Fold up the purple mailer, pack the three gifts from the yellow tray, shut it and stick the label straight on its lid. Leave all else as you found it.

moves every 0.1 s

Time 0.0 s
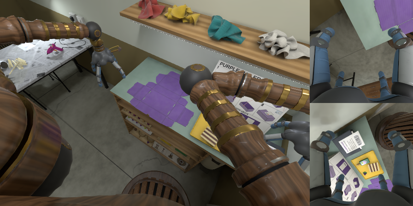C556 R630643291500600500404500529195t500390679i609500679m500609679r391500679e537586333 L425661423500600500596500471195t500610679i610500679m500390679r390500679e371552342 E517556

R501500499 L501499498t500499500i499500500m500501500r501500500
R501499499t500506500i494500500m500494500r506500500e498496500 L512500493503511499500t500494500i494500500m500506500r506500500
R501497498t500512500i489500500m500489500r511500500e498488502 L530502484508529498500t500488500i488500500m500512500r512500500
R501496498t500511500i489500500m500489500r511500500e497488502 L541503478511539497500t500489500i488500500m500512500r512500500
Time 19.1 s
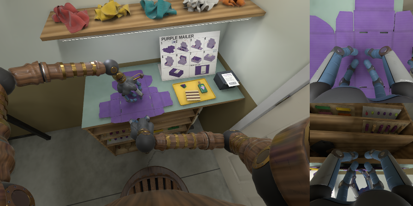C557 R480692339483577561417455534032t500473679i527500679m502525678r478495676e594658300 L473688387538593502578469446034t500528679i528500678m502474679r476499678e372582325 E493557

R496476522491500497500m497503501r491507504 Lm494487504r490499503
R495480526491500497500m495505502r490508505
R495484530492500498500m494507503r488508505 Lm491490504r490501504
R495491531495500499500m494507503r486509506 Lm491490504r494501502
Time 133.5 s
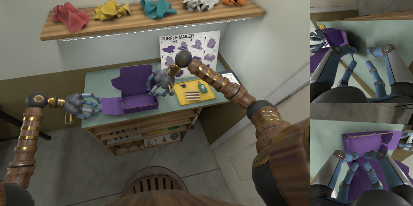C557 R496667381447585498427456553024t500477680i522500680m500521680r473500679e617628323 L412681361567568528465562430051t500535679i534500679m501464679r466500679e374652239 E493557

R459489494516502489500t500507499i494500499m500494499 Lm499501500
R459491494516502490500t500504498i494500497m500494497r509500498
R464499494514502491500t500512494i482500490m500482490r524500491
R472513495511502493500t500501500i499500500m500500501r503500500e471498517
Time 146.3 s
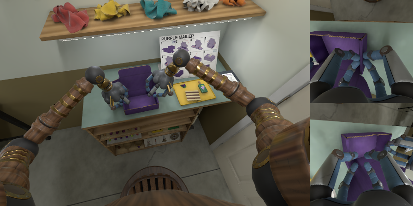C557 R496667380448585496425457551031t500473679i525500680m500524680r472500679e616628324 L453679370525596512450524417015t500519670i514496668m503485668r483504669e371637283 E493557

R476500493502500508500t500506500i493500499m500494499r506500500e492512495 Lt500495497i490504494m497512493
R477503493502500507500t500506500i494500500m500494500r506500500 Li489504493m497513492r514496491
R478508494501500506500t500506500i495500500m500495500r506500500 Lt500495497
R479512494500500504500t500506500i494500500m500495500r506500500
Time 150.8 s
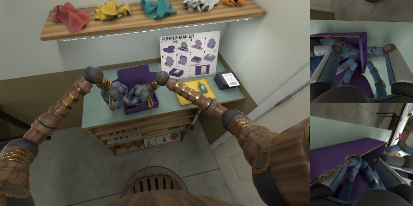C557 R463688372428568485435442549000t500492679i509500680m499508680r490500679e596645319 L453679370526596512451524417055t500538679i533501678m496463679r461500680e371638282 E493557

R500506499m501456463 L501495497i516499504m505488503r501500499
L494493495499498494500m505494501e495502489
L485491492498495486500m505498500e493510470
L483494491500496481500i502499500m504503499
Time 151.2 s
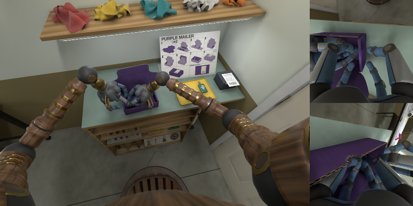C557 R462689372428568485435442549000t500492678i509501680m499509680r490500679e596645319 L449676368535593512456528414066t500538679i547500681m501452681r463500679e369639276 E493557

L487498494504499479500t500498500i494500498m499506498r501500500
L493501497506500479500t500493500i486500498m498513498r507500500
L498503500506500480500t500488500i483500498m498516498r511500500
L500504500506500481500t500490500i485500499m499514499r511500500
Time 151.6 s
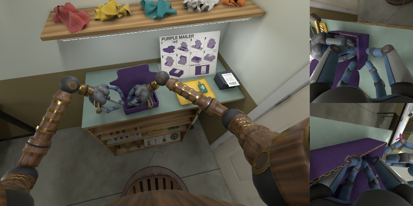C557 R463689373429568485435442549000t500492678i509501680m499509680r490500679e596645320 L447676367562576519469546417047t500531679i536500680m500464679r468500679e375650258 E493557

L501504500506500482500t500495500i493500499m500511500r505500500
L501503500505500484500t500498500i494500500m500505500r504500500
L501503500504500486500t500498499i497500499m500502499r502500499
L501502500503500488500t500494497i492500496m500506496r508500496
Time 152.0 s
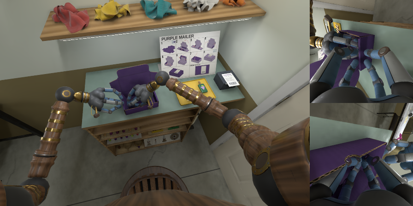C557 R463689373429568485435442549000t500492678i509501680m499509680r490500679e596645320 L448677368579557524482558421032t500525679i527500679m500473679r474500679e384658249 E493557

L502502500503500490500t500499500i498500500m500502500r501500500e511507494
L502502500502500493500t500501501
L502501499501500495500
L501500499501500497500
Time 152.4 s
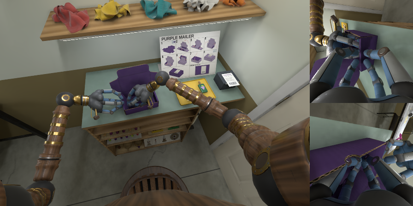C557 R463689373429568485435442549000t500492678i509501680m499509680r490500679e596645320 L448677368585546526489563423029t500524679i525500679m500475679r476500679e389661247 E493557

hold
hold
R500502499501500498500 L503500501
R500499499502500498500 L505500501500499499500
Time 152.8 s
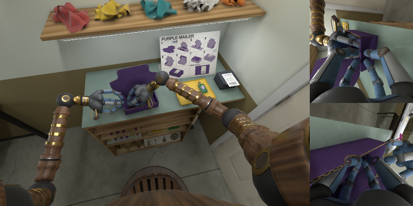C557 R463688373429569486434443549000t500492679i509501680m499509680r490500679e596644321 L449677368585545526490563423029t500524679i525500679m500475679r476500678e389661247 E493557

R498498499502500498500 L505500501
R496498498501500498500 L505499500501500499500r498500501
R494498497501500498500 L504499499
R493499496501500498500 L505500499r498499501
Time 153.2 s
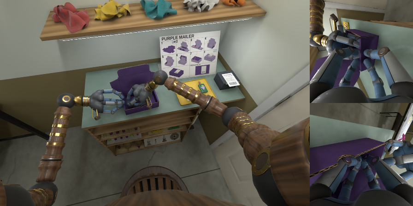C557 R462688372432572487432444547000t500491679i509500680m499508680r489499679e595643322 L450677368586544527491564423029t500524679i525500679m500475679r476501678e391662246 E493557

R492499495501500498500 L506500500t500501500
R492500496501500498500 L507501500r497499502
R492500496 L508501500
R493500496 L507501500t500501501
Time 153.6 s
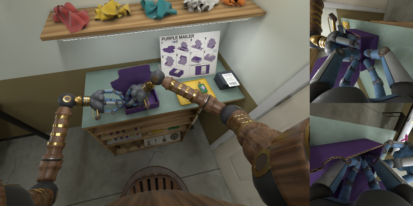C557 R460688372434574488430446547000t500491679i509500680m499508680r489499679e594642324 L450677368586544527491564423029t500524678i525500679m500475679r476500678e391662246 E493557

R492500496 L508502501
R491501495 L509503501r496499502
L509504500500500500500
L510505500499500501500
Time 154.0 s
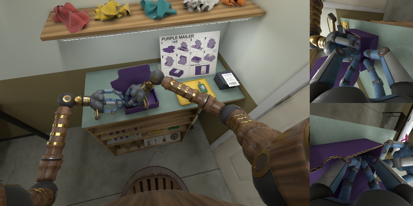C557 R459688372434574488430445547000t500491679i508500680m498508680r489498679e593642324 L450678368585545527490563423028t500523678i525500679m500475679r476499678e390662246 E493557

L510505501499500501500t500503502r496500503
L509505501500500501500t500504503r496501503
R493502495 L510505500500500501500t500505503r495501503
L510505500500501501500
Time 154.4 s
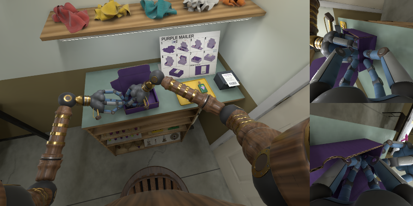C557 R459688372434574488430445546000t500491679i508500680m498508680r489498679e593642324 L450679368584548526489562422027t500522678i525499679m501475679r476500679e389661247 E493557

L510506501500501501500t500506504m499500500
L510506501499500501500t500507504
L510506500t500507503i499502499r495500502
Lt500508503m498501500r499500500
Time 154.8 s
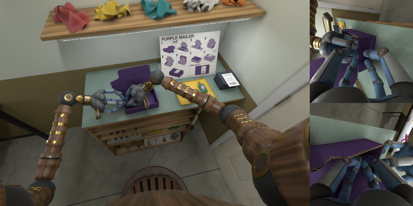C557 R459688372434574488430445546000t500491679i508500680m498508680r489498679e593642324 L450679369583550525487561422028t500522678i526498679m502474679r472500681e388661248 E493557

Li498503500m497501500r502500499
Lt500509504r503500498
Lt500509504i497503500m497502500r504499498
Lt500509504i497504499m496502500r504499498
R493501495 L509505500500500501500t500510504r501500499
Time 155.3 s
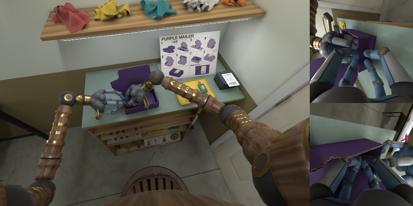C557 R459688372434574488430445546000t500491679i508500680m498508680r489498679e593642324 L450679369583550526487561422029t500523678i526499679m502475679r475500679e389661248 E493557

R494500495 L509501500i497504499r501500500
R494498495 L507498499t500509504m496501500
R491498495500502500500 L503498499500501500500i497503499m496500500
R488498496500503501500t500531477 L499500499500502499500t500505503i497502499r501498500
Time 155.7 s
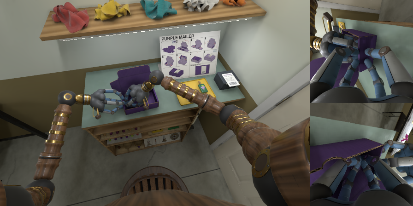C557 R458688371434574488430446547000t500491679i508499680m498508680r489498679e593642324 L449678368582551525486561422033t500529680i525502679m499477678r474503679e387660248 E493557

R486498496500503501500 L498501499500503499500t500503502r501496500
R486498496500503501500e492500504 L498501499500503499500t500501501i497500500r502495500
R486498496500504501500 L498501500500503499500t500500501
R488498496 L498501500500503499500t500502500i500500499m499497501r500495500
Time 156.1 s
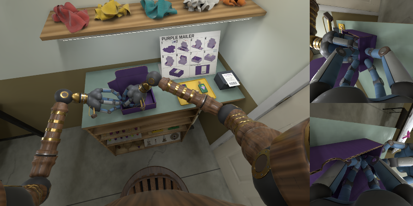C557 R454688371434574492433446550000t500491679i508499680m498508680r489498679e591643325 L445678368583551521483561423034t500530681i524501679m498476679r474502679e384658250 E493557

R494498497500502501500 L497498498t500507499i508500499m499490500r493495499
R503499499 L494494497501501498500t500514498i515500499m500483500r485494499e494496501
R512501502500502501500 L481482498502501495500t500516498i517500500m501483500r483495499
R517502504500503501500t500528480i459500467m501460467r540501468 L468469499501501492500t500505498i510499500m502491500r489500500
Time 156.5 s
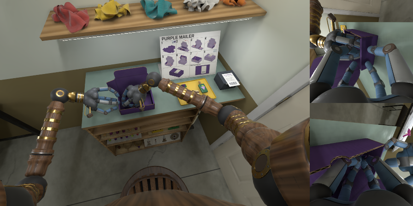C557 R455688371433574493434445552000t500491679i509500680m499508680r489499679e592644323 L440674368586548520483562424061t500542680i536501678m498462679r463497678e381656250 E493557

R513503503t500531477i456500463m501457463r543501464 L464464503497500488500t500498499i504499501m502498500r497503501
R508504501t500529480i458500467m501459467r540501468 L468465508492499485500r501503501
R504506500t500529479i457499465m501458465r541501467 L476472517484497483500t500497500m500502500e482481526
R503507500t500530478i455499463m501456463r543500465 L485479524476495481500e485480532
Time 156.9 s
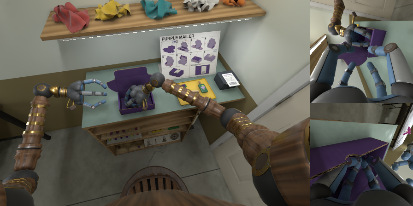C557 R459688373432573494436444553000t500492679i509501680m499509680r490500679e594645321 L427659372593532517497554416061t500540679i540500679m500460679r459499679e374650258 E493557

Ri455499462m501456462 L491482528472495480500e491484533
L492483528472494480500e496488531
L492483528472494481500e499490527
L492484525474494483500e500491522
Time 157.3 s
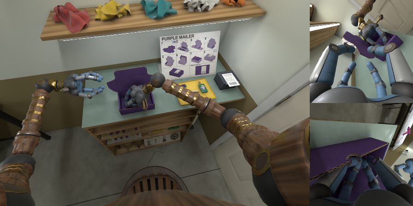C557 R459688373432573494436444553000t500493678i509502680m499509680r490500679e594645320 L422651384598510515514512402060t500540679i540500679m500460679r460499679e371643271 E493557

L496490515484496489500
hold
hold
L501499499
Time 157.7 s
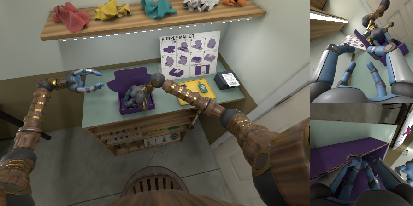C557 R459688372432573494436444553000t500493678i509502680m499509680r490500679e594645320 L421648388598503517518496402060t500540679i540500679m500460679r460499679e371642273 E493557

hold
hold
L502499500
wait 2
L502499499
hold
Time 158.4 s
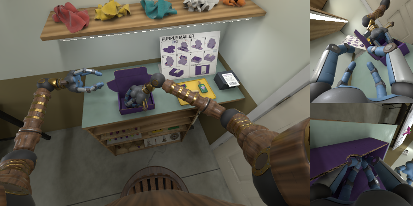C557 R459688372432573494436444553000t500493678i509502680m499509680r490500679e594645320 L421648388598503518518496402060t500540679i540500679m500460679r460499679e371642273 E493557

hold
L517498500502500500500
L532498501504500501500
L539499504e511508502
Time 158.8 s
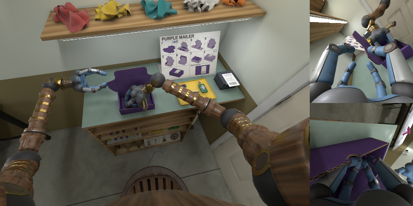C557 R459688373432573494436444553000t500493678i509502680m499509680r490500679e595645320 L430648389598503518518500402059t500540679i540500679m500460679r460500679e374645273 E493557

L538499506e509505505
L537500507e510505506
L534500506e511505507
L528499505e509504506
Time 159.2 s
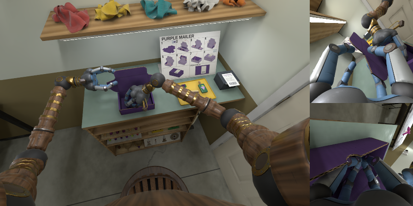C557 R458689372432573494436444553000t500493678i509502680m499509680r490500679e594645320 L445648392598503518518500402059t500540679i540500679m500460679r460500679e378647275 E493557

L520498505502499500500t500498500i497500500m500502500r503500500e506502506
L510495508512499502500t500496500i495500500m500505500r505500500
L501493512522500505500t500496500i495500500r505500500
L497495519523500505500t500496500i495500500m500505500r505500500
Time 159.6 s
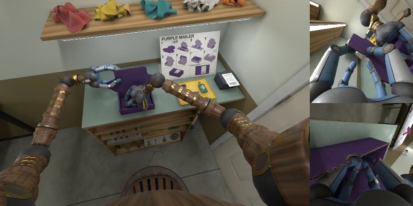C557 R458689373432573494436444553000t500493678i509502680m499509680r490500679e594645321 L448646397598503518517522404052t500537679i536500679m500465679r464500679e380647279 E493557

L496498524522500505500t500499500i495500500m500504500r505500500
L496500524523499505500t500489495i485501493m500514493r515501493e502489523
L497501520526499506500t500477489i472503484m500528485r528501484e503492519
L498503515528499506500t500471485i468505480m500531481r531500480e506496514
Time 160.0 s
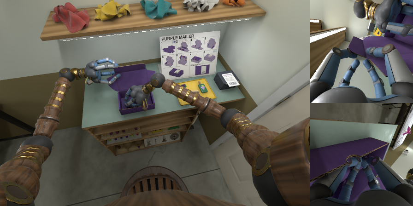C557 R459688373432573494436444553000t500493678i509502680m499509680r490501679e594645321 L446646406598503519514556418024t500529676i518494670m500485669r485500669e381643288 E493557

L499504512529499506500t500477488i477507486m500519488r519500488e507499510
L499505510529499506500t500488494i490506496m501508497r506499498e507500508
L498503509527499506500t500492497i496505500m502502501r498497504e506500507
L499501506517499504500t500494499i500504502m502499503r494496507e504499505
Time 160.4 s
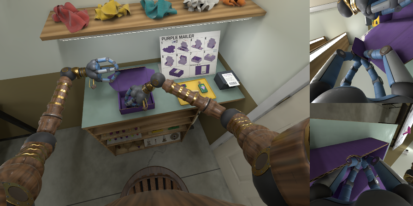C557 R459688373432573495436444553000t500493678i509502680m499509680r490501679e594645320 L445648410598504520508583446016t500524674i511496668m497488669r492504666e384643291 E493557

Lt500496500i504504504m503496504r492496507
Lt500498500i507504505m503495504r491497506
L500498500499499500500t500498500i508504505m502495503r492498504
L501498498488500497500t500502500i511504505m501491503r490500504
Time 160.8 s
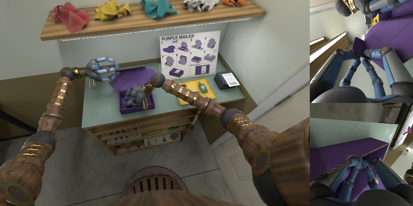C557 R459688373432573495436444553000t500493678i509502680m499509680r490501679e594645320 L445648410598504522509582444024t500526677i515497672m500483673r483500673e384643291 E493557

L502497496476500494500t500508502i519503507m500484505r483500505
L503497494470500494500t500513502i523503506m500480505r480500505e494495500
R502504498t500528479i457498463m501456463r541499466 L503498491468500494500t500513502i520502504m500484503r484500503e492496497
R505491499500500497500t500506492i480498483m501480483r519499484 L503497486468500493500t500510501i515502502e492500492
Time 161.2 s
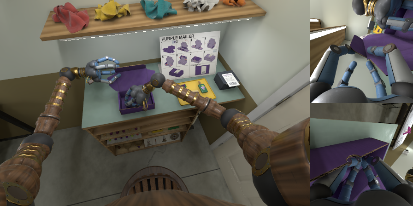C557 R459688373432573495436445553000t500492679i509501680m499509680r489500679e594645320 L446647407598504520516548413057t500539679i538499678m500463678r463500678e382642289 E493557

R510476500500500495500t500470503i523498500m501523500r474499501 L501496482470500493500t500506501i509502502m500496501e493502488
R515466500503501489500t500436501i559500501m501566501r438501501 L486496482481500496500t500502500i501501500e491499489
R520467498506502482500t500438503i565501502m501562503r442502503 L468498485t500498500i498500500e489495493
R523471498507503476500t500463498r455501499 L458499487e487492496
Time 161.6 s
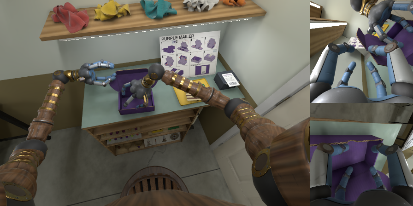C557 R467676373448586501427455552112t500431681i563500681m500563682r438499681e597635329 L436646401598503520518525405062t500541679i541500679m500460679r461500678e377642283 E493557

R525475499508504472500t500483497i524500497m500522497r476500497 L457499488500501500500i498499500e487491498
R528478500508504472500t500491498 L458499488t500499500e487490499
R531481501507504474500t500496499r495500499 L459501489500500501500m500501500e488490498
R534485501506503479500 L466509492503496507500t500496499i495500498m500506498r504500499e489494492
